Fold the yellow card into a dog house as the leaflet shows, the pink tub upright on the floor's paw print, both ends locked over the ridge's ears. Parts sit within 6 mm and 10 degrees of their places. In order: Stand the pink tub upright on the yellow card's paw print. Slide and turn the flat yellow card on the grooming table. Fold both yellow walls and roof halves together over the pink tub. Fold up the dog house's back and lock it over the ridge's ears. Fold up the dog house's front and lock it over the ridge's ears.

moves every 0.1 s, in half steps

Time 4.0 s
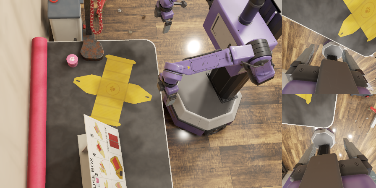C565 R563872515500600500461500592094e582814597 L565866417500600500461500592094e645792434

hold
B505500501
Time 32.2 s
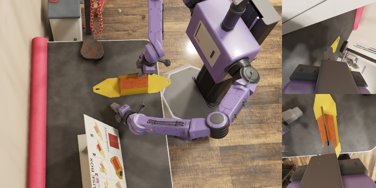C565 R539887450481598496482501598003e551808532 L509908418446557562463418543000e617849377

R507512504498500509500 L485516519
R516504506497498518500 L480518533
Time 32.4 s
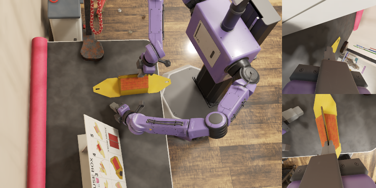C565 R539887450479598495482501598003e552807533 L507909419446557562463418543000e616849378

R523496508497498524500 L482518539
R524496505497498524500 L486514539
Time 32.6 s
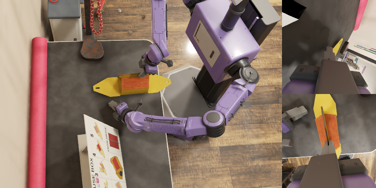C565 R541887451473596494482501598003e555804533 L506911422446557562463418543000e614850379

R520498505497500520500 L488512539
R514502504 L491508534
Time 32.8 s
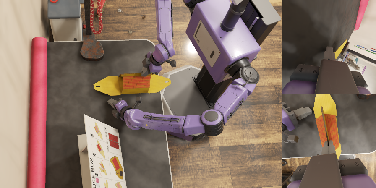C565 R543886451466594493481501598003e558802532 L505912426446557562463418543000e612851380

R505504503 L494506529
R496508501503500495500 L496504516
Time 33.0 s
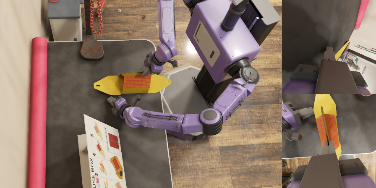C565 R544886451464593492482501598003e559801532 L504913428446557562463418543000e611850381

R489510499502500487500e473522501
R482516497505500480500 L499502498
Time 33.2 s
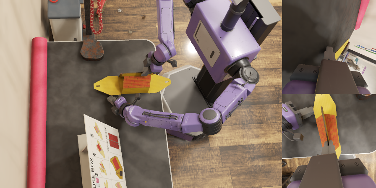C565 R543886451466594493481501598003e558802532 L504913429446557562463418543000e611850381

R479518498505500476500 L501500496500502500500
R479520500505500476500 L499496496500506500500
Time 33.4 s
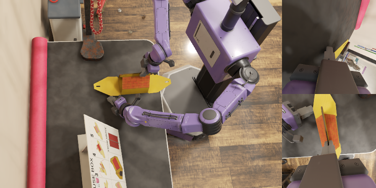C565 R541887451473596494481501598003e554805533 L504913429446557562463418543000e611851381

R484520501505500480500 L500488500502510501500
L498476509504520501500
